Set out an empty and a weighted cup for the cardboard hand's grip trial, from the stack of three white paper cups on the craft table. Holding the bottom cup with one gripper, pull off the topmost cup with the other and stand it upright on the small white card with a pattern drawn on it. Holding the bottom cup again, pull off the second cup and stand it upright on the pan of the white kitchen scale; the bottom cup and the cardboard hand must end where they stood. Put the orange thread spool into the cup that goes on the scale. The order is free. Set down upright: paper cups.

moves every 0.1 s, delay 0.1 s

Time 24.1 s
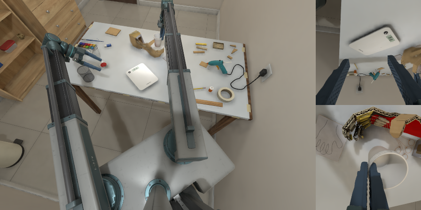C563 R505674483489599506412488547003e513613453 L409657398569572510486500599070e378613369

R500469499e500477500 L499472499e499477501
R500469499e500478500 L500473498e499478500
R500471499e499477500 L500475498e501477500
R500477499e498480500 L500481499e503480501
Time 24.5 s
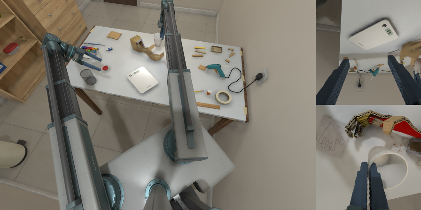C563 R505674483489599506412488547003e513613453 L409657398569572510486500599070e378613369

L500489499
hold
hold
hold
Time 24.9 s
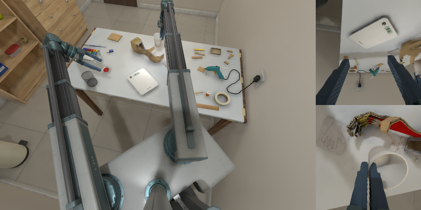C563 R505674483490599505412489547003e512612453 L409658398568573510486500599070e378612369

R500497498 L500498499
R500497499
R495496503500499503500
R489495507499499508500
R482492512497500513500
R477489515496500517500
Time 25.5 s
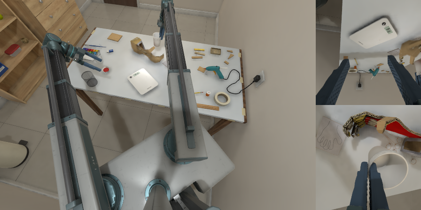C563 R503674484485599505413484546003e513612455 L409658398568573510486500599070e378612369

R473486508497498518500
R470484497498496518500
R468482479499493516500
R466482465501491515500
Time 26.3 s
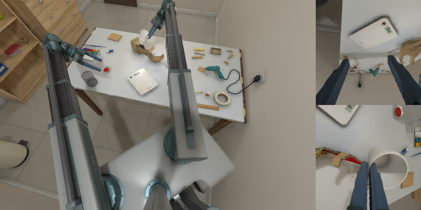C563 R478664471444583495421449534003e514612448 L409658398568573510486500599070e378612369

R475488450504491508500
R476488450504492507500
R476489450505493507500
R476489450505493507500
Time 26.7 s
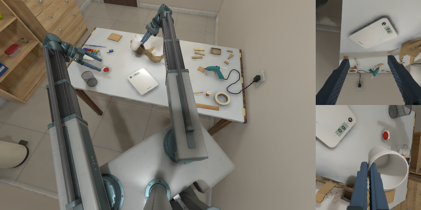C563 R467660450436576493424438520003e509612429 L409658398568573510486500599070e378612369

R476488450505492507500
R476488450505492507500
R476488450505493507500
R476487450506493507500
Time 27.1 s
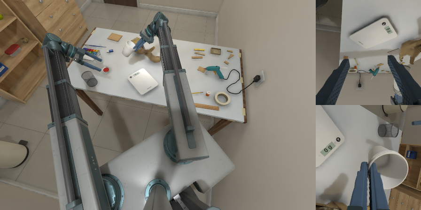C563 R457656429429570491429430507003e504612409 L409658398568573510486500599070e378612369

R475487451506494507500
R473488453505494507500
R471490462504495505500
R471493473503497504500
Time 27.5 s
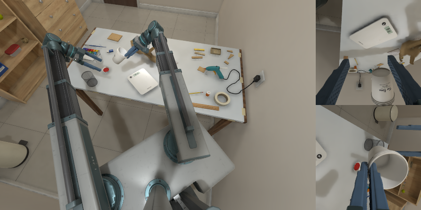C563 R446652409423563490437423495003e499612390 L409658398568573510486500599070e378612369

R474495485
R479497493
R488498498
R496498498500499500500
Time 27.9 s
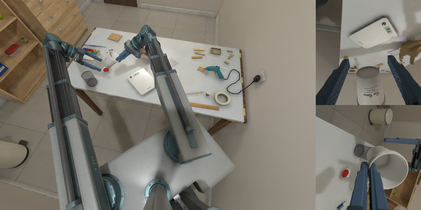C563 R435650402421561490440421491003e491612383 L409658398568573510486500599070e378612369

hold
R501498499
hold
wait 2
R501498498
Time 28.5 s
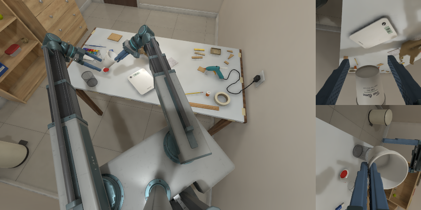C563 R434650401422561489440421491003e490612383 L409658398568573510486500599070e378612369

hold
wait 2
L507498499500500500492
L514499500
L519499500500500501500
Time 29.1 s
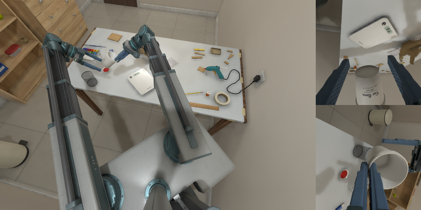C563 R434650401421561489440421491003e490612383 L410658398568573510486500599070e379612369

L520499500500501501500
L517499500
L512499500
L506498500
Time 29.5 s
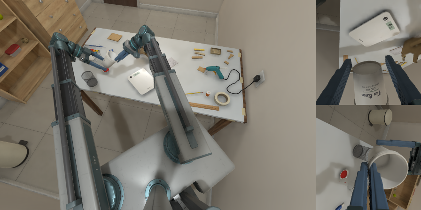C563 R434650401421561489440421491003e490612383 L418658399567574509487500599062e386612369

hold
L500498499
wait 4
L500498498
hold
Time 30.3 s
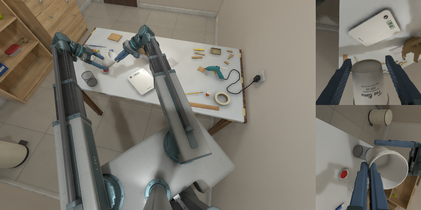C563 R434650401421561489440421491003e490612383 L419658399567574509487500599062e388612370

hold
hold
L500498499500500500497
hold
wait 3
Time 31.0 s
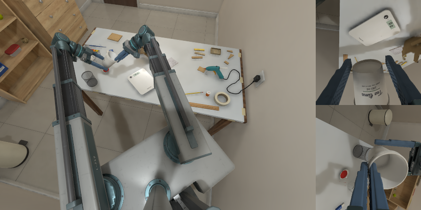C563 R434650401421561489440421491003e490612383 L419658399567574509487500599060e387612369

L501498499500500500497
hold
L501498499500500500497
L500498499
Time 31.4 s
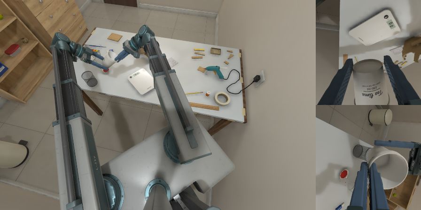C563 R434650401421561489440421491003e490612383 L419658399567574509487500599053e387612369

L500498500500500500497
hold
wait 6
R500498498500500500519
hold
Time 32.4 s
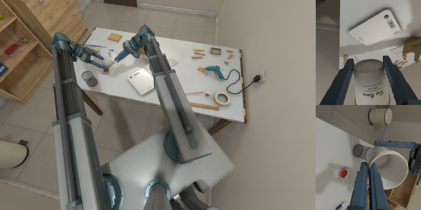C563 R434650401421561489440421491003e490612383 L419658399567574508487500599053e387612370

hold
hold
hold
hold
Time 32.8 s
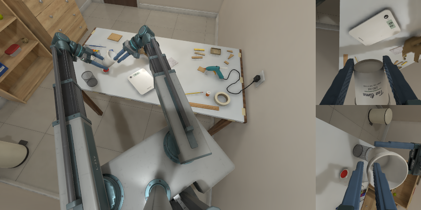C563 R434650401421561490440421491022e490612383 L419658399567574509487500599052e387612370

R503497500 L500499498500500501500
R509495500500500501500 L500500498500500502500
R514493501500500503500 L501502499500500503500
R516492501500500504500 L501505499500500504500
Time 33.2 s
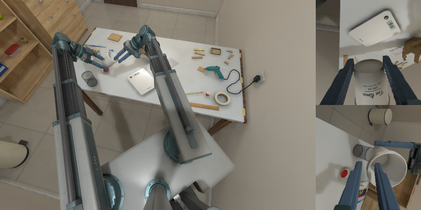C563 R435650401421560489440420491022e492612383 L419659399566574509487500599052e388612369

R511493501500500504540 L500509499499500507500
R501494498500500502540 L500513499498500511500
R496496498500500501540 L500511499499500510500
R497497498500500500540
